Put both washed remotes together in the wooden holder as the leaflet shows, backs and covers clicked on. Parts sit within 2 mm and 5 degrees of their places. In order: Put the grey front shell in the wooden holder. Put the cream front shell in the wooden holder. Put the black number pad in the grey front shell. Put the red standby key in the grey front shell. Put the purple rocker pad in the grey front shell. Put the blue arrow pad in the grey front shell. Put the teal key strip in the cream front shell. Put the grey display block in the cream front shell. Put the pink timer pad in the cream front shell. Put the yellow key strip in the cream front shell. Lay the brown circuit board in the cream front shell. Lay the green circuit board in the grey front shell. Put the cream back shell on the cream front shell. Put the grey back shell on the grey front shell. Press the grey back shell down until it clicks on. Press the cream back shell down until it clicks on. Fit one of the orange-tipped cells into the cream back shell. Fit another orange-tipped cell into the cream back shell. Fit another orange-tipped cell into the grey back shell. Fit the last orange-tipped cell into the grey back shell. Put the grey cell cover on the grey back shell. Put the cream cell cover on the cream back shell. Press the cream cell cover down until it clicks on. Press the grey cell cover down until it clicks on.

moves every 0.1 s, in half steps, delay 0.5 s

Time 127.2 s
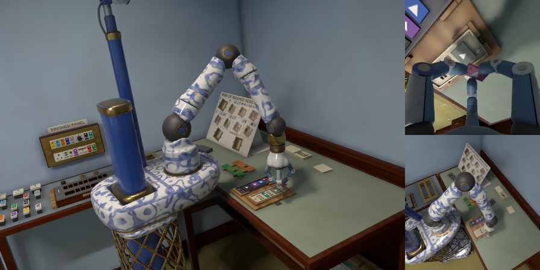C520 R554675563501600500574500433022t500482632i517509633m482509633e516546592

hold
R490498498500506500500
R475498498500514500500
R452498495500526500500
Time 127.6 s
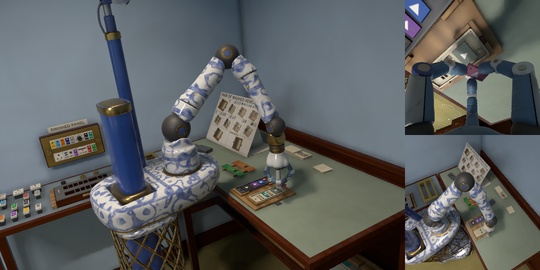C520 R555676564500600500574500433022t500482632i517509633m482509633e516546592

R432500491500536500500
R422510489499538502500
R426520491499536502500
R448524494499526502500
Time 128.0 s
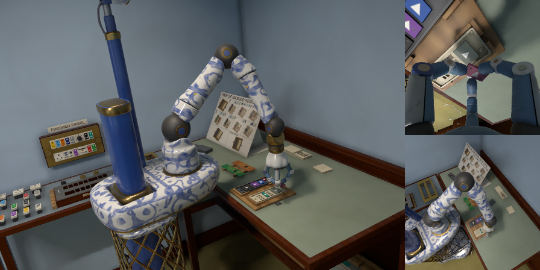C520 R552676564500600500571500429022t500482632i517509633m482509633e515545592

R469524496499512502500
R488516497500504500500
hold
hold
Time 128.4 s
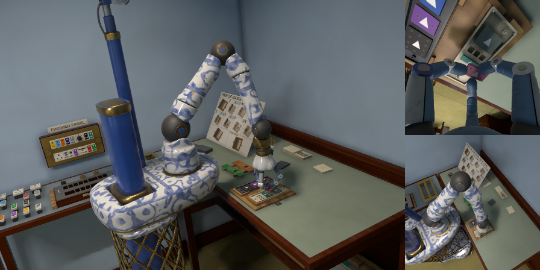C520 R538678562500600500550500413022t500482632i517509633m482509633e513541588

hold
hold
R500504500
R500508500
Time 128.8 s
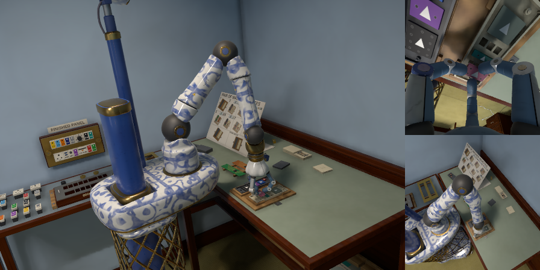C520 R534681561500600500544500410022t500482632i517509633m482509633e515542585

R500508500
R498508499
R498506499
R500506500
R500504500
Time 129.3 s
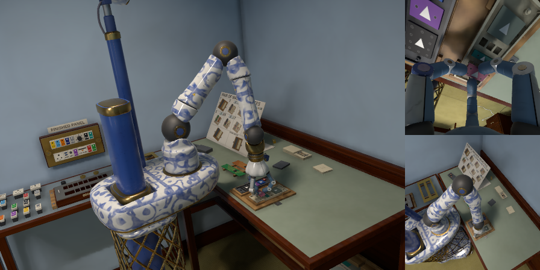C520 R534682561500600500544500410022t500482632i517509633m482509633e515542584

R498502499
R499502497
R499502497
R500502500
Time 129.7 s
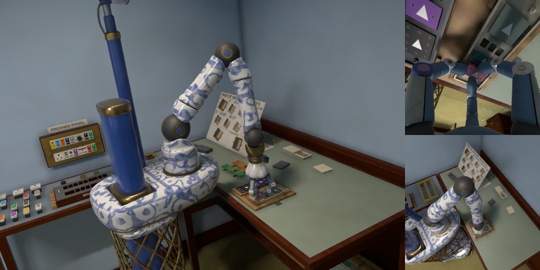C520 R533683561500600500545500410022t500482632i517509633m482509633e517543583

R500502500i496499498m504498498
R500502500t500501500i498500499m501499499
Rt500499500i501500500m499501500
Rt500498500i501501500
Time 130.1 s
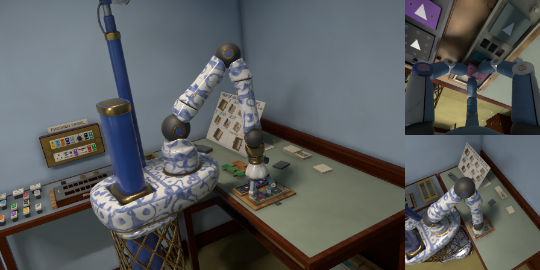C520 R533684561500600500545500410022t500482632i517509633m482509633e517543582

Rt500497500i502501500m498502501
Rm497502501
Ri502501500
Rt500499500m496502501
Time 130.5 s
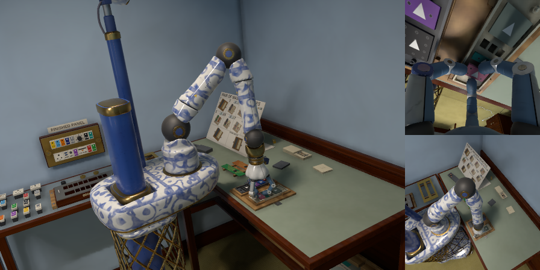C520 R533684561500600500545500411022t500482632i518509633m482508632e518543582

hold
Rm495503501
Rm495503502
Rm495503502
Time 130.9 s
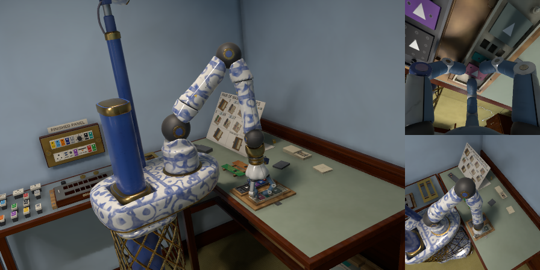C520 R533684561500600500545500410026t500479632i520510633m482509632e518543582

Rm495503502
Rm494503503
R498490499
R498480499m494504503
R498462499m495503502
R500448500m502500500
R499442502t500499501i499501500m504499499
R499444502
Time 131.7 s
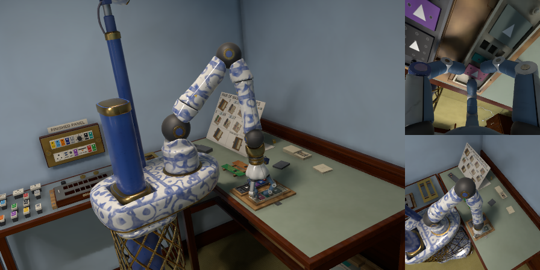C520 R534684561500600500544500410028t500479632i520510633m480510632e517543583

R500458500
R500474500m501499499
R500488500
hold
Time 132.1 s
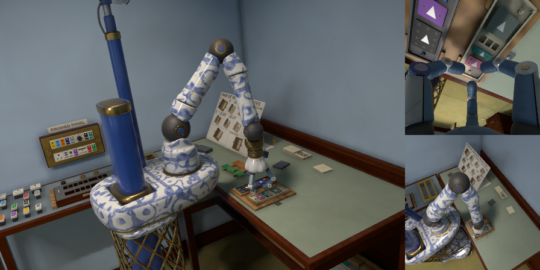C520 R533674561501600500545500410031t500478632i520511633m478512634e508537587

hold
hold
Rt500494500i505503500m496503500
Rt500489501i510505502m491506502
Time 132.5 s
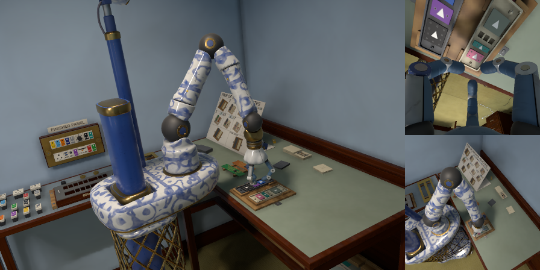C520 R533667561500600500545500411030t500478633i520511633m480511633e502534589

Rt500487506i514508509m486508509
Rt500484513i515509513m485508513
Rt500483512i516509511m484509511
R500498500502500501500t500481507i515509505m485509506
Rt500482502i515509502m485509502
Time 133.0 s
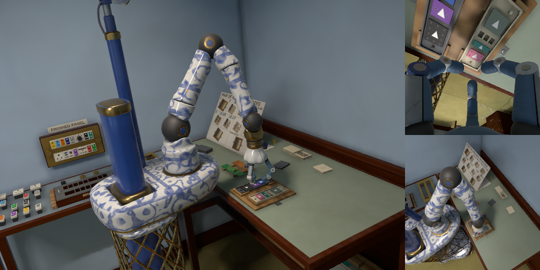C520 R533667561500600500545499411039t500472633i523514633m477514633e502534590

Rt500482499i516509500m484509500
Rt500482499i516509500m484509500
Rt500485500i516509499m484509499
Rt500485500i514508499m486508499
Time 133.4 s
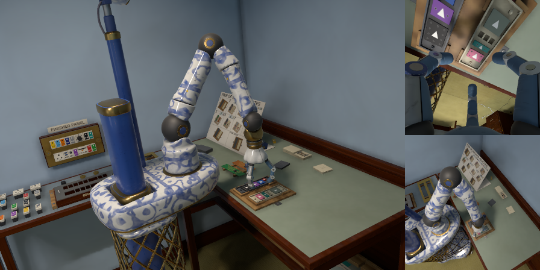C520 R533667561500600500545500411082t500451647i543525647m457524646e502534589

Rt500489500m491505500
Rt500494500
hold
hold
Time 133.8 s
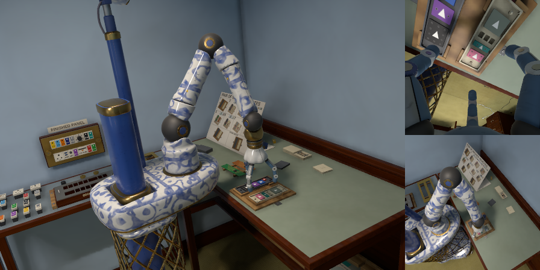C520 R533667561500600500545500411127t500428647i562536647m438536647e502534589

R499490502500496500500
R502482505498488499500
R507484520498472499500
R511492537498454499500
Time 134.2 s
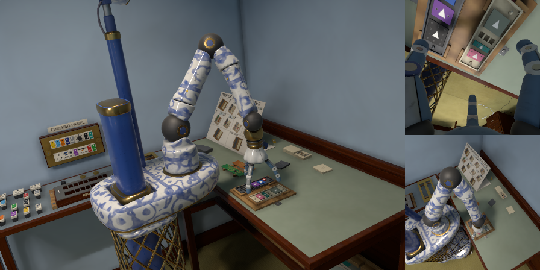C520 R533667561500600500545500411142t500418647i571541646m429541647e502534589

R515496556496438498500e484498524
R519498569496430498500e483502530
R520498576496426500500
R522500577496424500500
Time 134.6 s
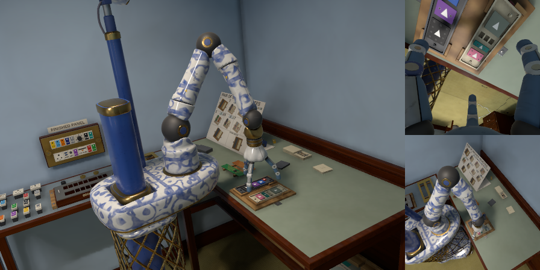C520 R534664563500600499553499415142t500418647i571541646m429541647e499532590

R522498577496424500500
R522498577496426500500
R522498577497426503500
R522498577497426503500
